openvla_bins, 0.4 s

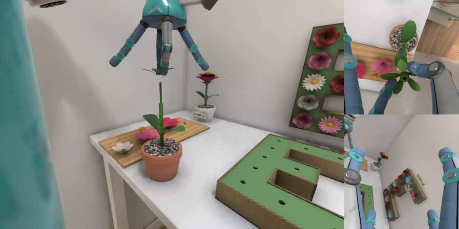R 401 -227 -75, -28 -22 94, 96 -2 28, 126, tips 0 -73 123, 72 0 123, 0 72 123, -72 0 123. L -20 -92 301, -5 95 31, 21 32 -92, 24, tips 0 19 123, 91 0 113, 0 -18 123, -91 0 113. Base. Head 52 17. Camera 240, 0 -96 -30

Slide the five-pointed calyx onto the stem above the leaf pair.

128 128 128 128 128 128 255 128 128 128 128 128 128 128 128 128 128 128 128 130 131 125 128 128 128 43 128 128 128 128 128 128 128 128 128 128 128 128 128 128 128 128 128
